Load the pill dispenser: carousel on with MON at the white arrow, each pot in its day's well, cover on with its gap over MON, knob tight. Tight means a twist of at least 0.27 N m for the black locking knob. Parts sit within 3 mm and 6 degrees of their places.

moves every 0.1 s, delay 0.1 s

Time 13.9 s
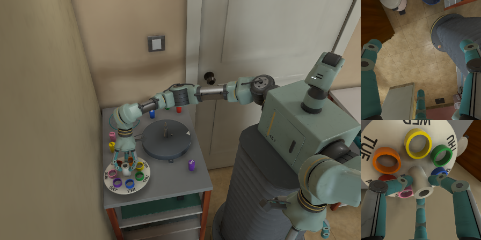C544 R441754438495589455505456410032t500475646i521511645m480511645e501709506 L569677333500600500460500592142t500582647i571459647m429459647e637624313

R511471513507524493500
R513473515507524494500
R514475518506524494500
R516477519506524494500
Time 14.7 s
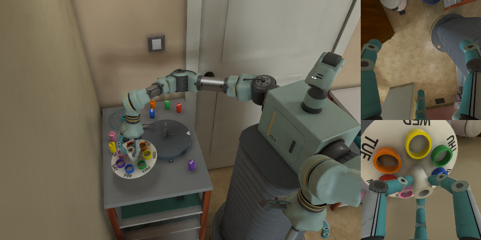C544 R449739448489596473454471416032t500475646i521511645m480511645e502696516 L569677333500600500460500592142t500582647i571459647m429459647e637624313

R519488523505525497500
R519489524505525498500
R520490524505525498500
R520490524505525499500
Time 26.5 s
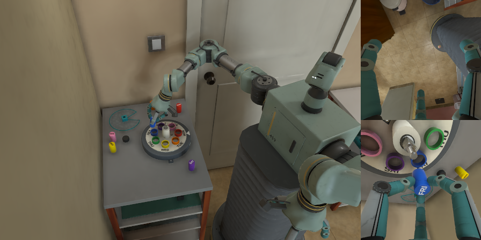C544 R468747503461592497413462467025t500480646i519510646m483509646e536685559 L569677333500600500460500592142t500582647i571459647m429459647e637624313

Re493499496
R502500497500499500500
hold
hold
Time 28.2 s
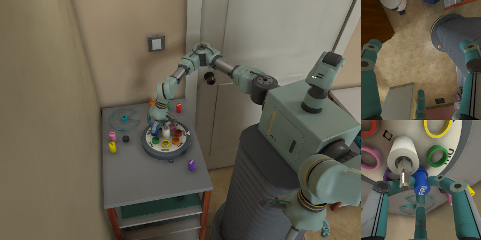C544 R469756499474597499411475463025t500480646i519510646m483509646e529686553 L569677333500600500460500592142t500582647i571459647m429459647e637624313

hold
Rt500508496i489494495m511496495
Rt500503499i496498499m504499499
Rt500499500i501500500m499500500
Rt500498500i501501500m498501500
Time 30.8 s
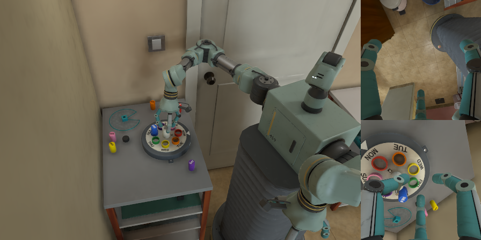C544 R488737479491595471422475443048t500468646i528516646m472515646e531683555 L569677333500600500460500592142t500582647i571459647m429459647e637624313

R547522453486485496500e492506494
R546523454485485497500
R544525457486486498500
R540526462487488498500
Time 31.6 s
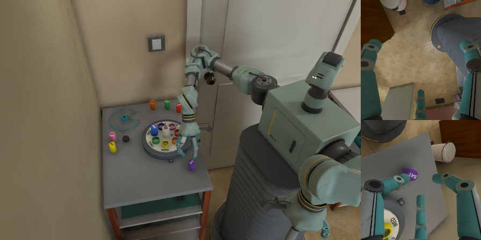C544 R513752453507585447437462432048t500468646i528516646m472515646e526689551 L569677333500600500460500592142t500582647i571459647m429459647e637624313

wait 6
R501499501
hold
hold
hold
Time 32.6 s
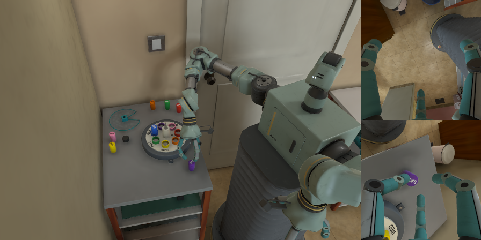C544 R514754452507584446438462432048t500468646i528516646m472515646e526690550 L569677333500600500460500592142t500582647i571459647m429459647e637624313

R501505500
R501512500499500500500
R502522500
R502529501499499501500t500503500i497498500m503499500
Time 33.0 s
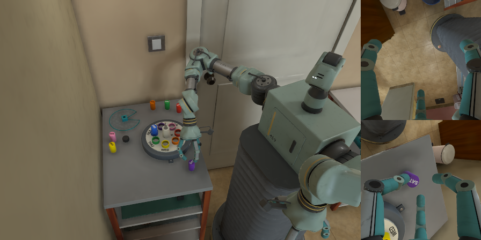C544 R514757452507584446437462432048t500468646i528516646m472515646e526690550 L569677333500600500460500592142t500582647i571459647m429459647e637624313

R502529501t500502500i497498499
R501525501t500506498i492495497m508495497
R501516500t500501500i498499500m502499500
Rt500505499i494496498m506496498
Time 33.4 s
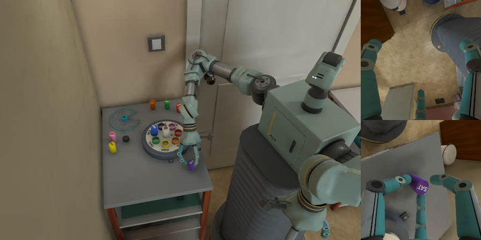C544 R514766452507584446438461432037t500473645i522513645m478513645e525694550 L569677333500600500460500592142t500582647i571459647m429459647e637624313

Rt500499501i500500501m500500501
Rt500504499i494497498m506497498
Rt500507497i490495496m510495496
Rt500510496i487493494m513493494
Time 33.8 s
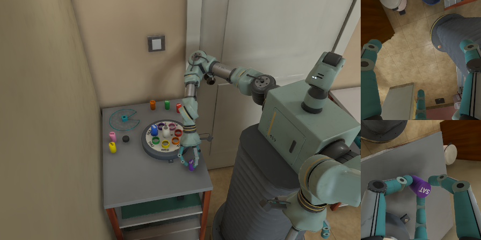C544 R514767452507584446438461432031t500475645i520511644m480511645e525695549 L569677333500600500460500592142t500582647i571459647m429459647e637624313

Ri490494496
Rt500510497m512493495
hold
Rt500509497i490495496m511493495
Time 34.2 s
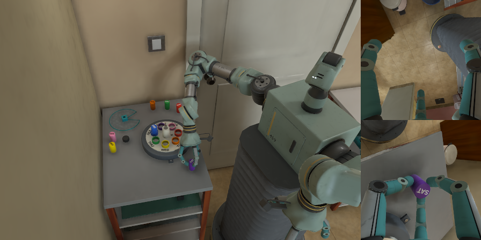C544 R514767452507584446438461432027t500477645i518510644m482511644e525695549 L569677333500600500460500592142t500582647i571459647m429459647e637624313

hold
Rm511492495
hold
hold
R501492501
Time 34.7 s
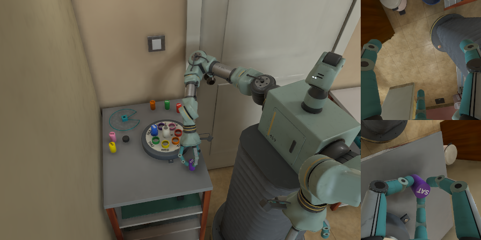C544 R514767452507584446438461432027t500477645i517510644m482511645e525695549 L569677333500600500460500592142t500582647i571459647m429459647e637624313

R499482503500501500500
R495467509501504500500
R490456516502507500500
R484450528504510499500
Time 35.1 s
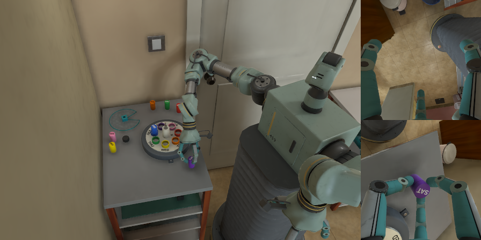C544 R513761454506584446437461433027t500477645i517510644m482510645e526693550 L569677333500600500460500592142t500582647i571459647m429459647e637624313

R478450537504512499500
R473454545504513499500
R469459550504513500500
R467462553504514500500
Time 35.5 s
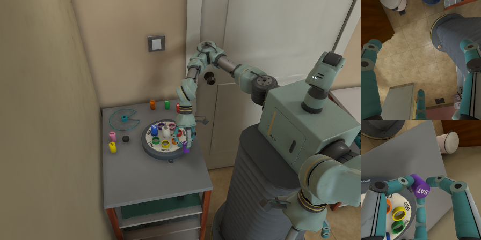C544 R505746465500586449428465440027t500477645i517510644m482510645e534686557 L569677333500600500460500592142t500582647i571459647m429459647e637624313

R466464554504514500500
R466465554504514500500
R466466554503514501500i491495496m511491493
R466468555503514501500
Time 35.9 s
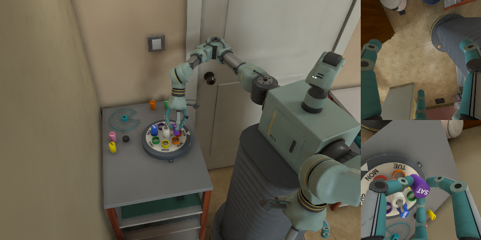C544 R494735482493588453420467450027t500477645i517510644m482510645e544683563 L569677333500600500460500592142t500582647i571459647m429459647e637624313

R466471555503514501500
R468482552503514501500
R471495546502513501500
R477514537502512501500
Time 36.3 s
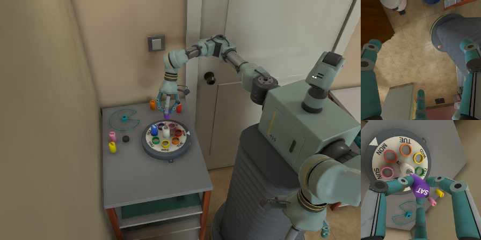C544 R483728499485589457414468462027t500476645i517510644m482510644e549682565 L569677333500600500460500592142t500582647i571459647m429459647e637624313

R483530528502511501500e504504503
R490545518502511501500e504506502 Le499501500
R495552510501511502500
R499547505501509502500
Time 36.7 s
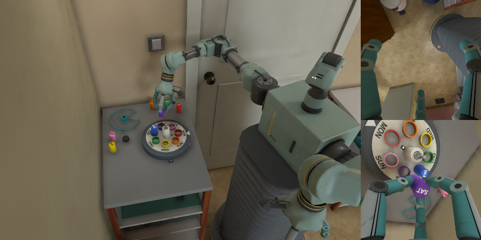C544 R477738508480590461410468472027t500476645i517510644m482510644e550682566 L569677333500600500460500592142t500582647i571459647m429459647e637624313

R501536502
R502521501
R502510500
hold
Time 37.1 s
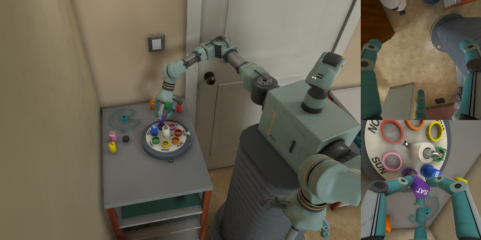C544 R477749509476590463408467478027t500476645i517509644m482510644e551683566 L569677333500600500460500592142t500582647i571459647m429459647e637624313

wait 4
R501498499
Rt500510496i492495497m511492495
hold
hold
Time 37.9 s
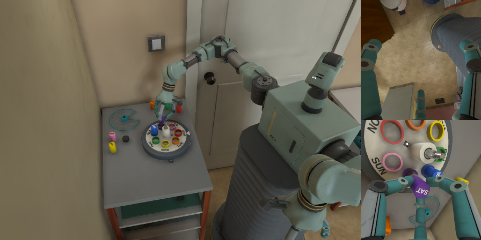C544 R477750509476590463408466478027t500476645i517509644m482510644e551683566 L569677333500600500460500592142t500582647i571459647m429459647e637624313

R501502499500500498500
R500506498500500497500
R499512498
R499515498500500498500
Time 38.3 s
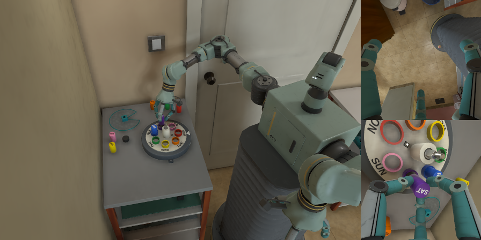C544 R477750509477590463408468478027t500476645i517509644m482510645e550683566 L569677333500600500460500592142t500582647i571459647m429459647e637624313

R500517499
R501515500
R502510500
R502505500
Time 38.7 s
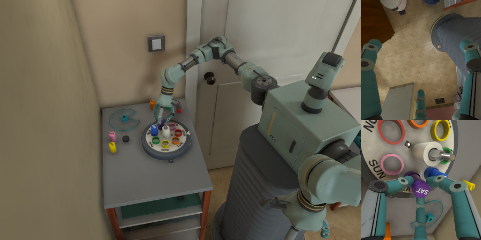C544 R476756509479591463407470478027t500476645i517509644m482510645e548684565 L569677333500600500460500592142t500582647i571459647m429459647e637624313

hold
hold
hold
Rt500508497i494496497m508493495
Rt500503499i498499499m503498499
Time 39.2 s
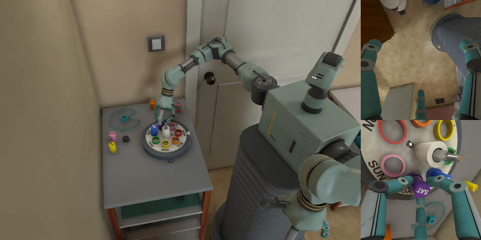C544 R477758509479591463407470478027t500476645i517509644m481510645e548684565 L569677333500600500460500592142t500582647i571459647m429459647e637624313

Rt500499500i501500500m499500500
Rt500498500i502501500m498501500
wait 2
R501497499t500497500i503502500m497502500
R501491500501500500500
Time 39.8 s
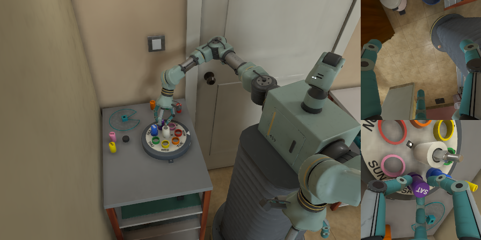C544 R477758509479591463407470478032t500474645i519510645m479511645e548684565 L569677333500600500460500592142t500582647i571459647m429459647e637624313

R501482501502500500500i505503501m496503501
R499471506506498501500t500498500i505503501m496503501
R497464511512495502500t500498501i504503502
R494464520517493503500i503502501m498502501
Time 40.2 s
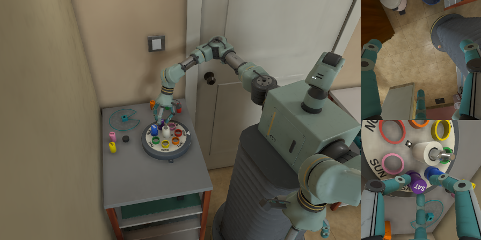C544 R476754509479591465408470477040t500471646i524513645m475514646e548684565 L569677333500600500460500592142t500582647i571459647m429459647e637624313

R492469528521491503500
R489479536522491503500
R488488540523490502500m499500500
R487496543523490502500
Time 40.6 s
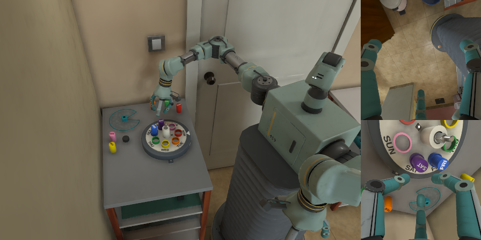C544 R474744517479596482411473463045t500469647i527515646m473515647e547683564 L569677333500600500460500592142t500582647i571459647m429459647e637624313

R487502543524490501500
R487506543524490500500
R487508542524490500500
R487511542523490499500
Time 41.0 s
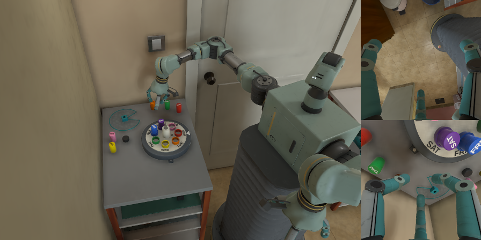C544 R470744532478598504416483448046t500469647i527515646m473515646e544683563 L569677333500600500460500592142t500582647i571459647m429459647e637624313

R488512542523490498500
R489514540523490498500
R490515536521491498500
R492517529516493498500
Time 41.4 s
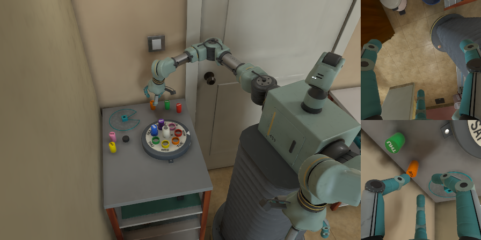C544 R465748545479594525423500437046t500469647i527515646m473515646e541684561 L569677333500600500460500592142t500582647i571459647m429459647e637624313

R494517521511496499500
R497512512
R499506506503499500500
hold
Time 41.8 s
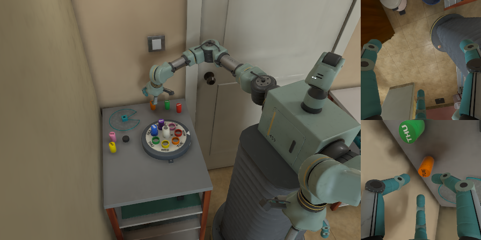C544 R463754554479590538427511433046t500469647i527515646m473515646e539686560 L569677333500600500460500592142t500582647i571459647m429459647e637624313

hold
hold
R502504499
R502511499
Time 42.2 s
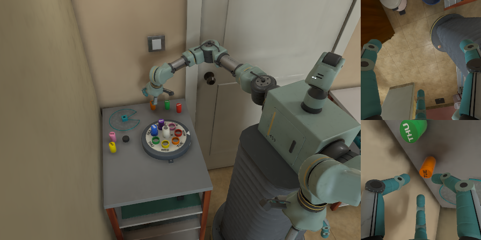C544 R463755554479590538427511433046t500469647i527515646m473515646e538686560 L569677333500600500460500592142t500582647i571459647m429459647e637624313

R502520499
R502526499t500503500i498499500m503499500
R502526499t500503499i496498499m504498499
R502522499t500502500i498499500m502499500
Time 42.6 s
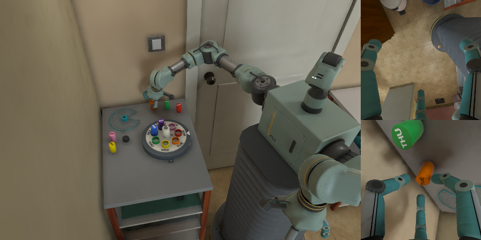C544 R463761554479590538427512433043t500471646i526515646m474515646e537687559 L569677333500600500460500592142t500582647i571459647m429459647e637624313

R502513499t500504499i495497499m505497499
Rt500500501i500500501m500500501
R501501500t500504499i495497499m505497499
Rt500503501i498499501m502499501
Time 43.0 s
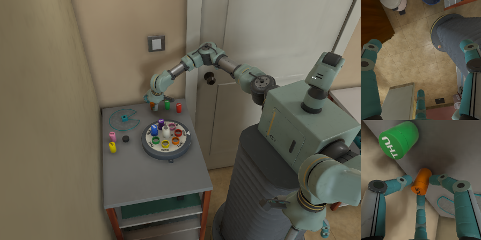C544 R463766554479590538427511433037t500473646i523513646m477513646e536688559 L569677333500600500460500592142t500582647i571459647m429459647e637624313

Rt500504500i497498500m504498500
Rt500504501i497499501m503498501
Rt500502499i498499499m503499499
Rt500505498i493496497m507496497
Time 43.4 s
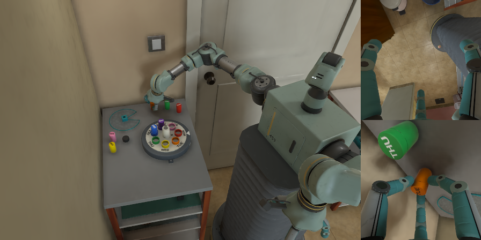C544 R463766554479590538427511433030t500477647i519511647m480512647e536689558 L569677333500600500460500592142t500582647i571459647m429459647e637624313

Rt500508496i490494495m512493494
hold
hold
R502490499m509494496
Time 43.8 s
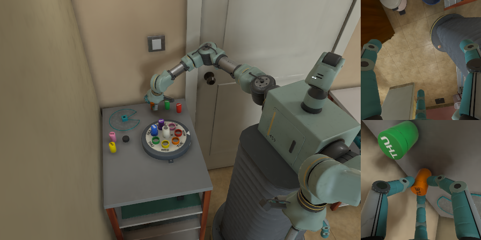C544 R463766554479590538427511433027t500478646i518510646m482511646e536689558 L569677333500600500460500592142t500582647i571459647m429459647e637624313

R502480497
R505464492500499500500
R508452485500498500500
R514446473500496500500
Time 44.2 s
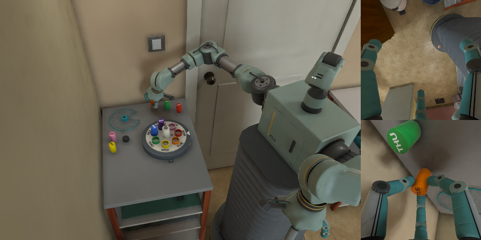C544 R463760553479590538427511432027t500478646i518510646m482511646e537688559 L569677333500600500460500592142t500582647i571459647m429459647e637624313

R519447462499495499500
R525454451499495499500t500509497i489494495m511492495
R528461444499495499500t500510496i487493494m512491494
R530469439500495499500t500511495i486492493m514490493
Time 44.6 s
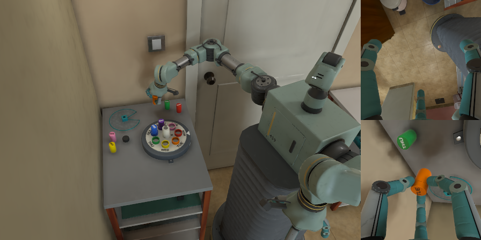C544 R469744541477590536431511429026t500478646i518510646m482511646e540685561 L569677333500600500460500592142t500582647i571459647m429459647e637624313

R531473437500495499500
R532476436500495499500
R532476435499495499500
R532477435499495499500e466494475 Le497500500
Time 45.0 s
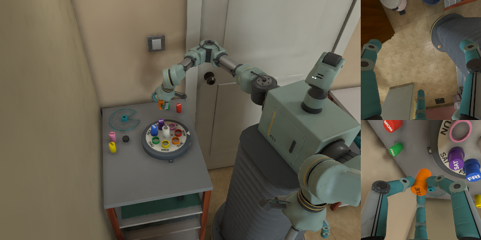C544 R478736521476591535435511425026t500479646i518510646m482511646e536685558 L569677333500600500460500592142t500582647i571459647m429459647e637624313

R532478435499495498500
R532483436500495499500
R531491438500495499500
R528506446500496499500
